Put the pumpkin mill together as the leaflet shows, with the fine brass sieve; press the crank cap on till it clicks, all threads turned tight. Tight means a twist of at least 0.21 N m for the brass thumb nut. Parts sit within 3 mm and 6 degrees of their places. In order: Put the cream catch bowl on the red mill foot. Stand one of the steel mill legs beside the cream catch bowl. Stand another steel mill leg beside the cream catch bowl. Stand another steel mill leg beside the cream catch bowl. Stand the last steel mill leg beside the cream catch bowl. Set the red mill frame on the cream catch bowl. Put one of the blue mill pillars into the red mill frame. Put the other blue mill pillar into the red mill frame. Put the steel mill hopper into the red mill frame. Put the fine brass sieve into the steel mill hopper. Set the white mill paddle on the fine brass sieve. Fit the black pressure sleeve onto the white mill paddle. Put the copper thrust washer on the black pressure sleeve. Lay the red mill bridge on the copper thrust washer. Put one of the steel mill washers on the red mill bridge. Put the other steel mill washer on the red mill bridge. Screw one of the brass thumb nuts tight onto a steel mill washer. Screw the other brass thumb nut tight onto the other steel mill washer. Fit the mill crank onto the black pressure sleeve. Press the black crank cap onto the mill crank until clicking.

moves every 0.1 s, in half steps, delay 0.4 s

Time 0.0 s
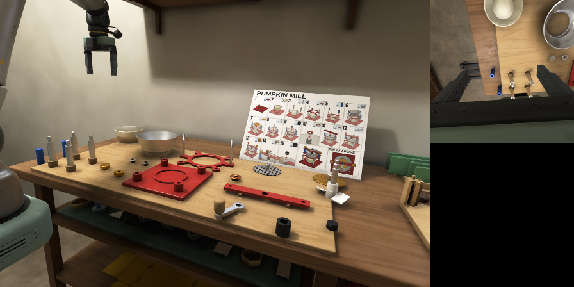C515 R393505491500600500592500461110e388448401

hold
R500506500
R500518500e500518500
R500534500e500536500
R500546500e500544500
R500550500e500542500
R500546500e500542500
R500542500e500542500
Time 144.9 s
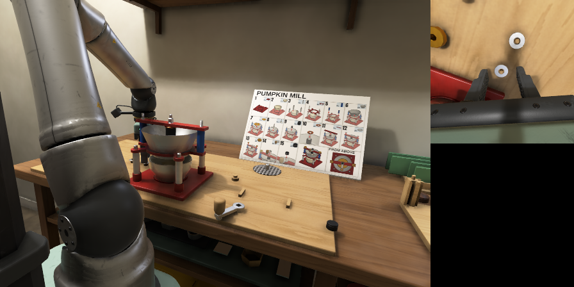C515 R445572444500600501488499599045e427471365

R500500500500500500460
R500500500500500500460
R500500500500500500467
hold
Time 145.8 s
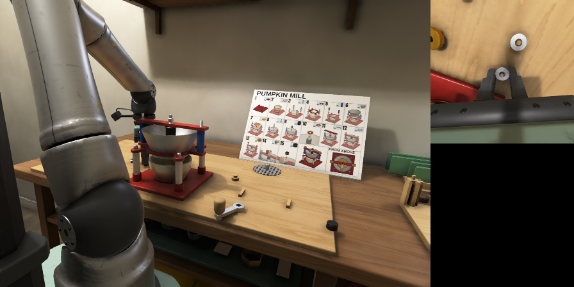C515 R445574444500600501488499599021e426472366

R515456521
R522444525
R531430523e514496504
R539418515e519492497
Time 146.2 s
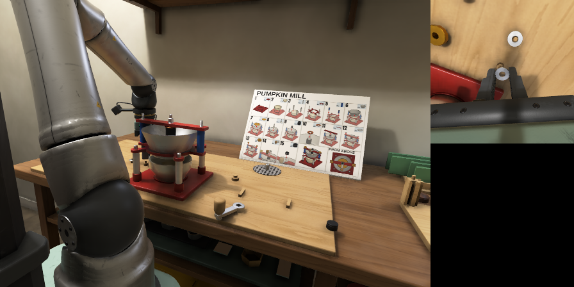C515 R445568445500600501488499599021e427471365

R544412498e531484484
R549414480e539478471
R547418465e545474458
R548424455
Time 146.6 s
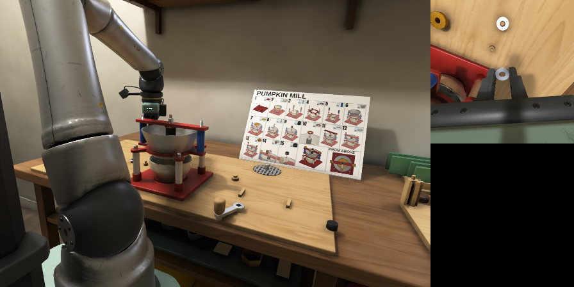C515 R451554450500600501488499599021e430470365

R549430443
R549438435498500499500
R548450430
R550462431e646496422
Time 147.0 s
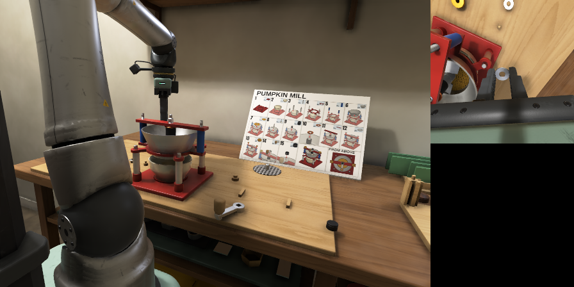C515 R461535444500600501488499599021e438465358

R553472425
R555478422
R553492425
R551504433
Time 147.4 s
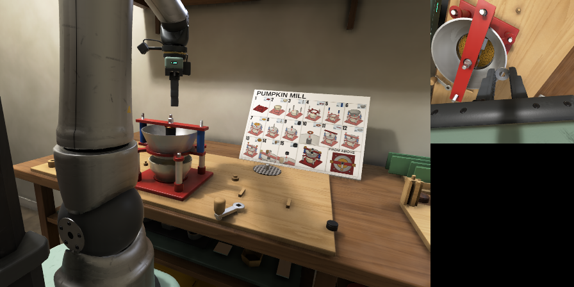C515 R472523430500600501488499599021e461459342

R544514446
R536520460
R523524475
R511522489e515508490
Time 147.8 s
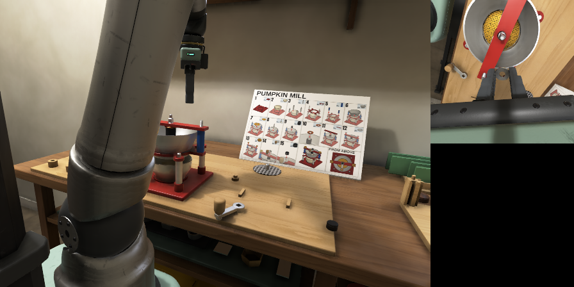C515 R485519414500600501488499599021e487463325

R505514497
hold
hold
hold
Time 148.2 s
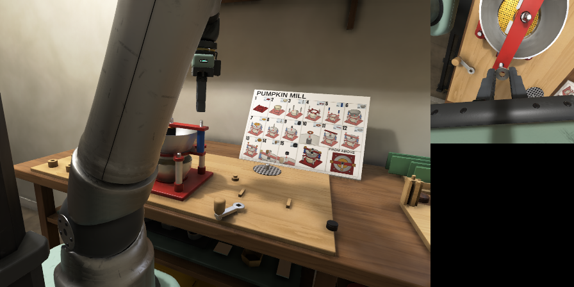C515 R492524406500600500488500599021e494467316

R500504500
R501508498
R501508498
R501508498
R500510500
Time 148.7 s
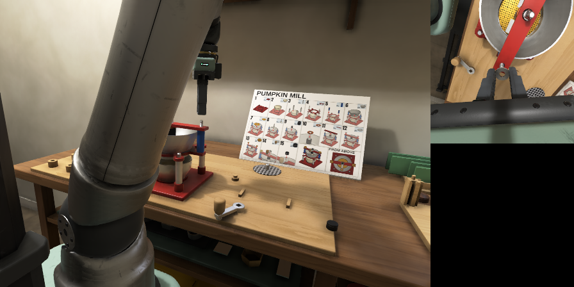C515 R492525406500600500488500599021e495467316

R502510501
R500510500
R500508500
R500508500
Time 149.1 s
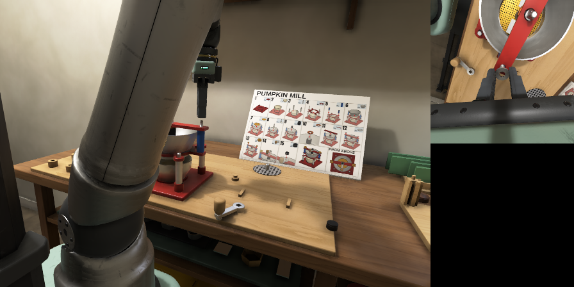C515 R492527406500600500488500599021e495467315

R500510500
R500510500
R500508500
R500508500
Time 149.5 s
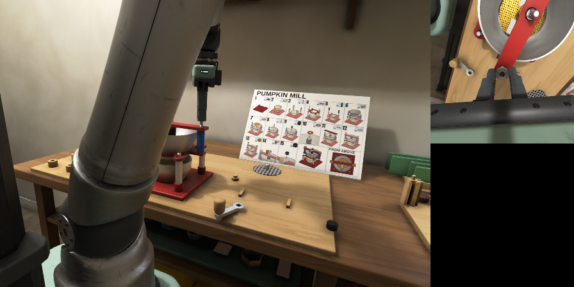C515 R492529406500600500488500599021e495467315

R500508500
R500510500
R500510500
hold
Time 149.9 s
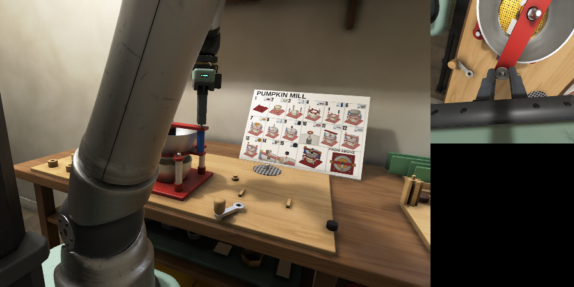C515 R492531406500600500488500599021e495467316

hold
R500500500500500500517
hold
hold
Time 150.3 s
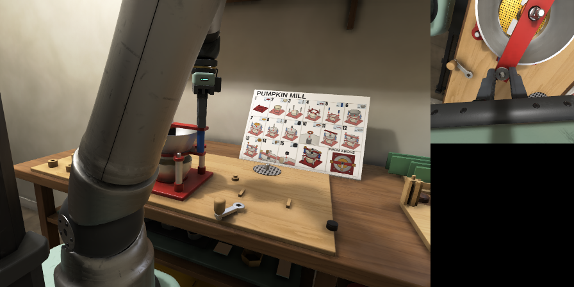C515 R492533406500600500488500599021e495467316

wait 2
R500488500
R498472501500500500506
R487462511
R471460521
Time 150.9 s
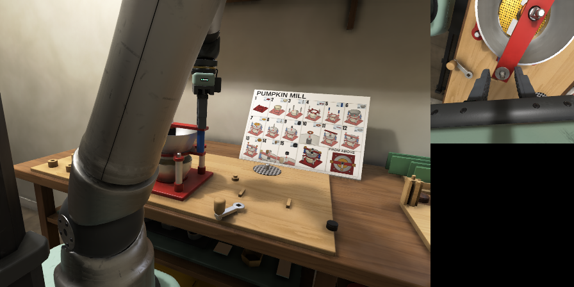C515 R492533406500600500488500599038e495467316

R451464536
R433468548e462480548
R420478557
R417486560
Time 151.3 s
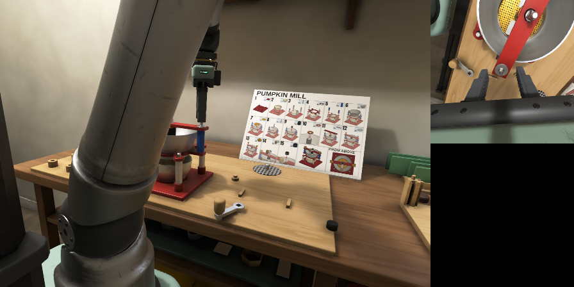C515 R491528407500600500488500599044e494467316

R414494564
R415502562
R415512562501500502500
R417522562
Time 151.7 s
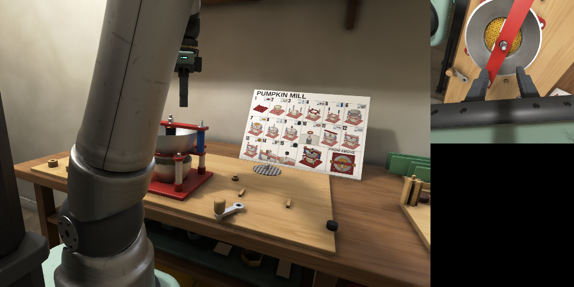C515 R477521417500600500488500599044e485462327

R422536559
R425548556e402518554
R435564549e416522550
R443578542e430524545
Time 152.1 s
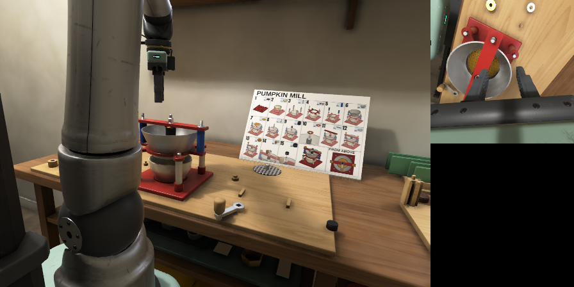C515 R458521430500600500488500599044e463459340

R456588532e445524541
R467594524e455524537
R477594516e462522533
R487588511e469520529
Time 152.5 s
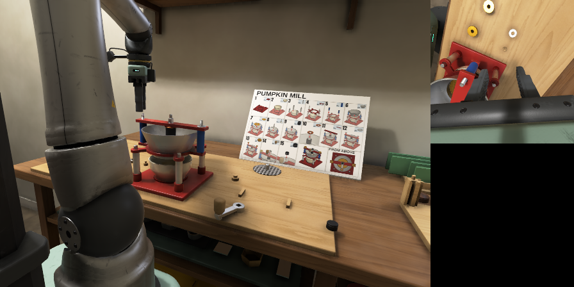C515 R441532443500600500488500599044e441463353

R492574506
R497562503
R500546500
R500532500
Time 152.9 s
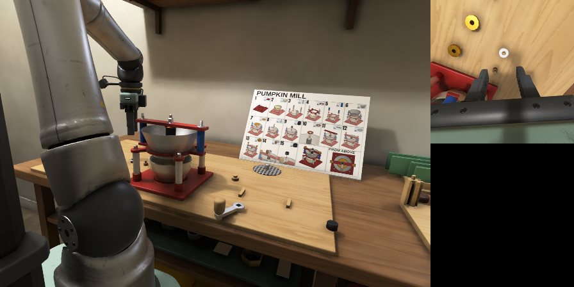C515 R433552448500600500488500599044e429469362

R500516500
hold
hold
R500500500
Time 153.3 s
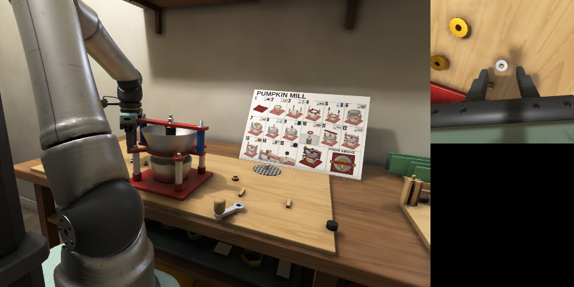C515 R432566449499600500488500599044e426472366

R500502500
R500510500
R499522498501500498500
R499524498
R500518500
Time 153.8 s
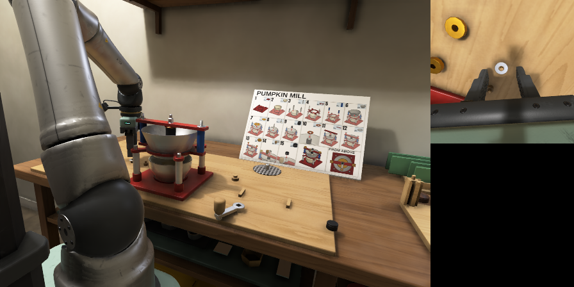C515 R432569449499600500488500599044e425472367

R502512501
hold
hold
R500500500500500500460
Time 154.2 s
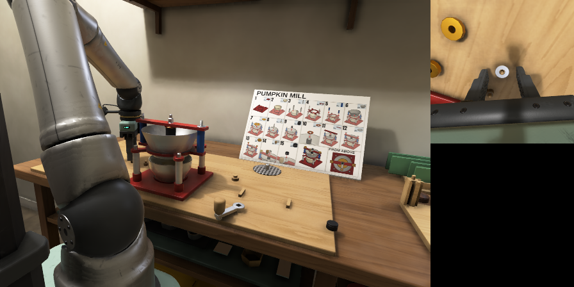C515 R432572449500600501488500599044e424473368

R500500500500500500460
R500500500500500500460
R500500500500500500490
R500498500500500500490
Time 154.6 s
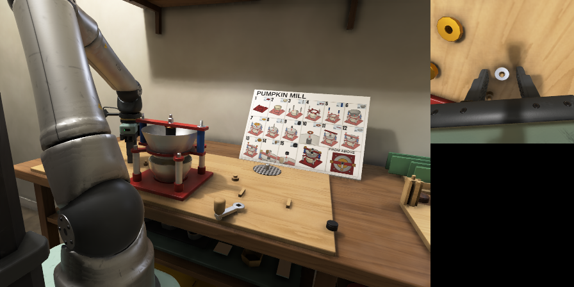C515 R432574449500600501488500599044e424473369

R500490500500500500490e495500495
R500476500
R501468498500498500500
R502462499500496500500
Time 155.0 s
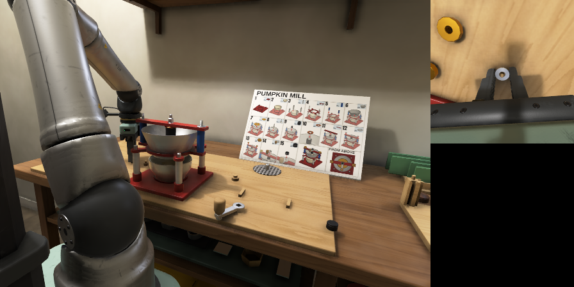C515 R432574449500600500488500599022e424473369

R501448496500494500500
R504432495500492500500
R508416486498490499500e528478466
R512406480498490499500e536476458
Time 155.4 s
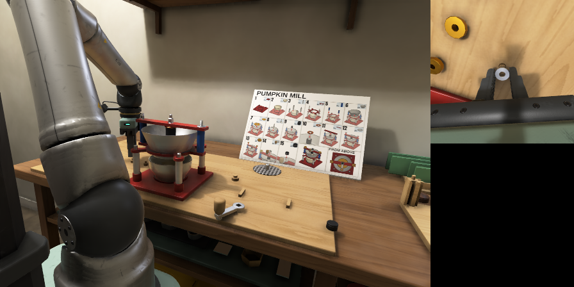C515 R432568449500600501487499599022e425472367

R518402472500490500500e550472454
R526406464500490500500e559472450
R529412456498490499500
R532418451498490499500
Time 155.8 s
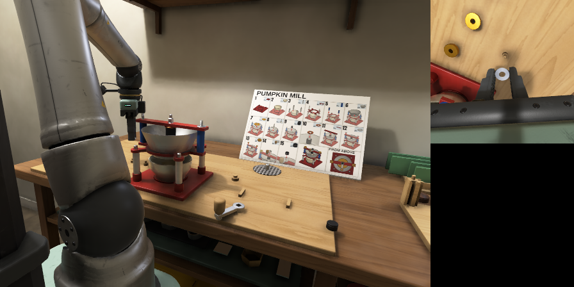C515 R434552447500600500480500598022e430468361

R536434445500490500500
R536452444500490500500
R534476451498490499500
R528496460498490499500
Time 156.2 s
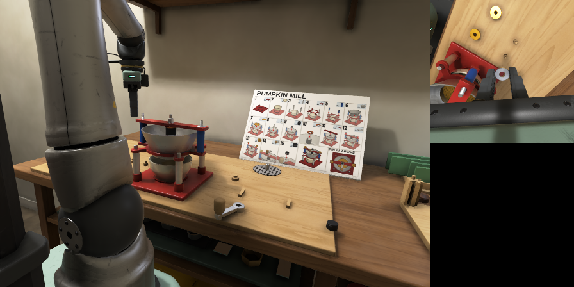C515 R439531438500600501473500596022e444462350

R516510471498492499500
R508514486
R501512496500498500500
hold
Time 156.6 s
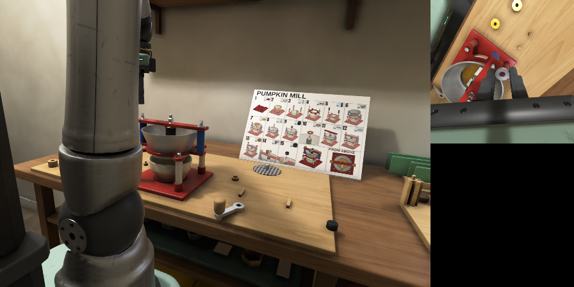C515 R447523427500600501466499594022e465459339

hold
R500500500
hold
R502502501
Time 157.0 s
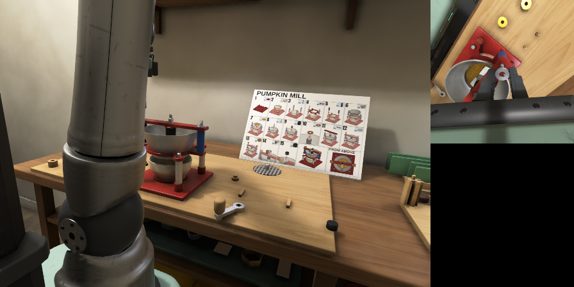C515 R449525424500600500463500593022e471460336

R502506501
R502510501
R500510500
R500510500
R502510501
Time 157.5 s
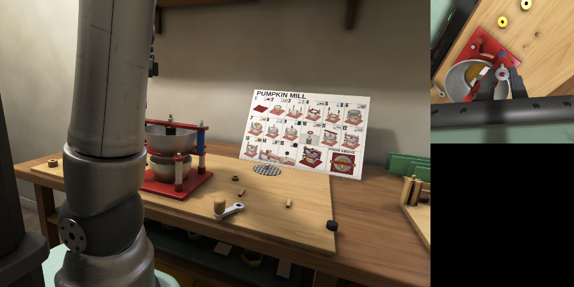C515 R449526424500600501463500593022e471460336

R502508501
R500508500
R500508500
R500510500
